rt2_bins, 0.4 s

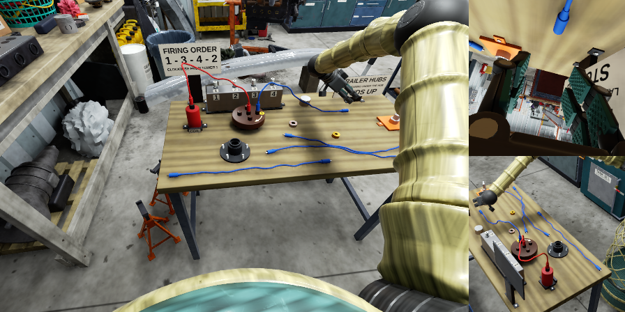R 829 -786 99, -16 -78 -60, 98 -21 1, 52. Base. Camera 128 -25 619, 66 -20 -72, -29 -96 0

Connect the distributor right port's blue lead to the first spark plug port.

0 128 122 116 124 131 130 137 128 128 128
